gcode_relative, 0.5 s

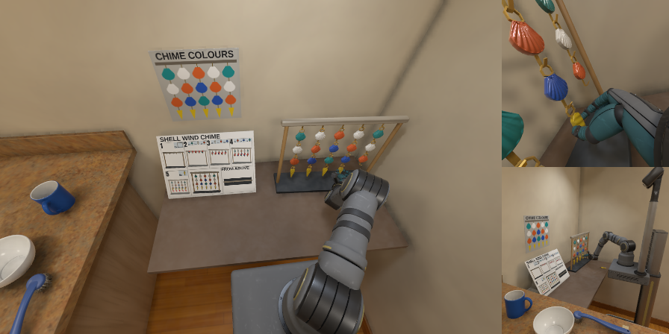R 575 -349 97, 95 -6 -31, -6 -100 2, 8, tips 13 25 104, 13 53 105, 5 37 57. Base. Head -7 49. Camera 18 149 820, 66 -8 -75, -12 -99 0

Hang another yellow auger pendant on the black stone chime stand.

G91 G1 X0.0 Y0.0 Z0.0 A0.0 B0.0 C0.0 S9.3
M100 (thumb) -0.4 -5.8 1.0
M100 (index) -0.9 5.4 1.0
